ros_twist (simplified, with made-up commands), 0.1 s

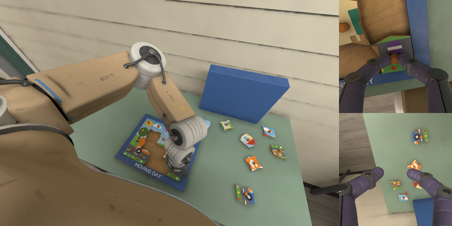R 320 -291 326, 0 0 -100, 0 100 0, 33, tips 0 -25 146, 0 25 146. L 232 96 39, 0 0 -100, -5 -100 0, 7, tips 0 11 147, 0 -13 147. Base. Head 31 52. Camera 85 38 628, 53 33 -78, 52 -85 0

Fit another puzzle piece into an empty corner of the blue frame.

right_twist: {linear: {x: 0.000, y: 0.000, z: 0.000}, angular: {x: 0.00, y: 0.00, z: 0.00}}
right_gripper: {position: 0.034}
right_thumb: {thumb_x: 0.000, thumb_y: 0.000, thumb_z: 0.000}
right_index: {index_x: 0.000, index_y: 0.000, index_z: 0.000}
left_twist: {linear: {x: 0.000, y: 0.000, z: -0.014}, angular: {x: 0.00, y: 0.00, z: 0.00}}
left_gripper: {position: 0.000}
left_thumb: {thumb_x: 0.000, thumb_y: 0.000, thumb_z: 0.000}
left_index: {index_x: 0.000, index_y: 0.000, index_z: 0.000}
cmd_vel: {linear: {x: 0.000, y: 0.000}, angular: {z: 0.00}}
head: {pan: 0.00, tilt: 0.00}
